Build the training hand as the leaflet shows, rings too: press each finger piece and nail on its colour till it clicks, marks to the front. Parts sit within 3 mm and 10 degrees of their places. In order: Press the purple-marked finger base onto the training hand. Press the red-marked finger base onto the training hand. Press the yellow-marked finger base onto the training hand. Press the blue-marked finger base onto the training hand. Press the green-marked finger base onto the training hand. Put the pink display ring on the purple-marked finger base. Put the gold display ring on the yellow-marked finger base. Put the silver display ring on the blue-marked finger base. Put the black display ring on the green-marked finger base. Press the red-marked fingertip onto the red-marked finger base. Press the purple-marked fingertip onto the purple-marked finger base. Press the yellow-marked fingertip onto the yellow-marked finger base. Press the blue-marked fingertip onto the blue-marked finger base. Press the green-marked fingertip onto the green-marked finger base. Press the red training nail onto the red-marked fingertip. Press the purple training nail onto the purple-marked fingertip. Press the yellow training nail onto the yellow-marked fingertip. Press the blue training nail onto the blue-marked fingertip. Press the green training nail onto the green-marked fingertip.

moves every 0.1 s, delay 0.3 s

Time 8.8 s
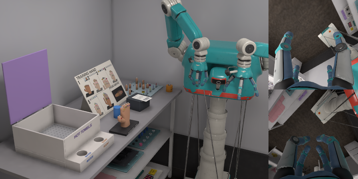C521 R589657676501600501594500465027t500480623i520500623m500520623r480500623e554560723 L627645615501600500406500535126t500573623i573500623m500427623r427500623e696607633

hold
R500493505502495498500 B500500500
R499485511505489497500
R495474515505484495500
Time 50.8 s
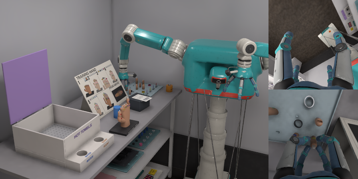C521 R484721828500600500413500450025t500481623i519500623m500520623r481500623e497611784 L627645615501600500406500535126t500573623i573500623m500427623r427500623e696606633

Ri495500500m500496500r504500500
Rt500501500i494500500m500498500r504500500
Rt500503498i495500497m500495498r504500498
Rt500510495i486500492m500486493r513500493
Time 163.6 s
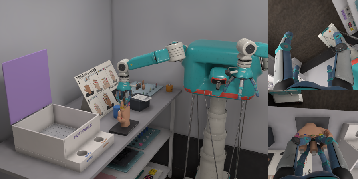C521 R489691693498600499407498464019t500483623i517500623m500515624r484500623e557614679 L627645615501600500406500535126t500573623i573500623m500427623r427500623e696607633

hold
hold
hold
Ri499500500m500498499r501500500
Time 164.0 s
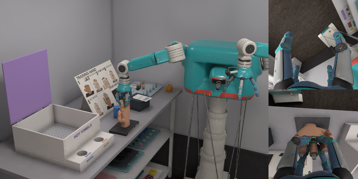C521 R489693693498600499407498464019t500483623i517500623m500515624r484500623e557615679 L627645615501600501406500535126t500573623i573500623m500427623r427500623e696607633

Rt500499500i499500500m500499500r501500500
Rt500498500i502500500m500502500r498500500
Rt500498500m500502500r498500500
hold
Rm500502500
R500495501m500503500r499500500
R500488501
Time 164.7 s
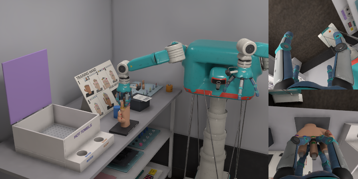C521 R489693693498600499407498464022t500481623i518500623m500517624r483500623e557615679 L627645615501600500406500535126t500573623i573500623m500427623r427500623e696606633

R500478501m500501499
R500469501e502474507
R500461504500499500500e500457514
R500454508500496500500e501452518
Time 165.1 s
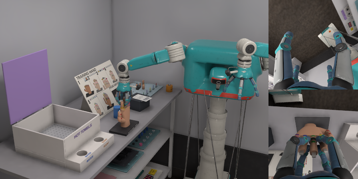C521 R489691693498600499407498464025t500481623i519500623m500519624r481500623e557614679 L627645615501600501406500535126t500573623i573500623m500427623r427500623e696607633

R500459520500491500500e499458519
R500476538500488501500e493469518
R500491550500485501500e487477517
R500498554500483500500e481480517
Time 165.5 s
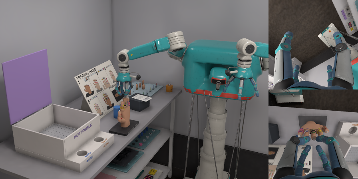C521 R488675694498600499408498462025t500481623i519500623m500519623r481500623e558598685 L627645615501600501406500535126t500573623i573500623m500427623r427500623e696606633

R500500556500483500500e476481519
R500501555500482501500e474482522
R500501553501481501500e475482525
R500501551501481501500e474483528
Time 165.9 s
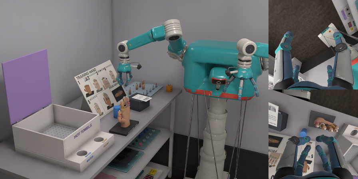C521 R489669713498600498418498442025t500481623i519500623m500519623r481500623e553586693 L627645615501600501406500535126t500573623i573500623m500427623r427500623e696607633

R499501549501481500500e474485530
R500501548501481500500e475486532
R500501547501482501500e477487534
R500501546501482501500
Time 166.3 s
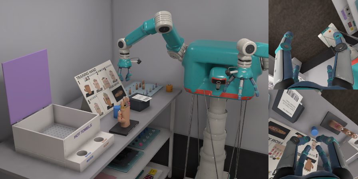C521 R489670736499600497437497422025t500481623i519500623m500519623r481500623e541578704 L627645615501600501406500535126t500573623i573500623m500427623r427500623e696607633

R500501545501481501500
R500501545500481501500
R500501544500482500500
R500501544501481500500
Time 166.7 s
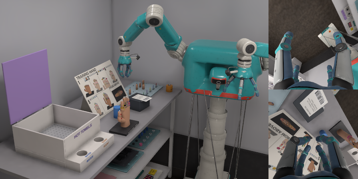C521 R489671757499600498461498408025t500481623i519500623m500519623r481500623e530572719 L627645615501600501406500535126t500573623i573500623m500427623r427500623e696607633

R500501544501481501500e488496539
R500501544501482501500e490497540
R501501544501482501500
R502503544501481501500e489506531
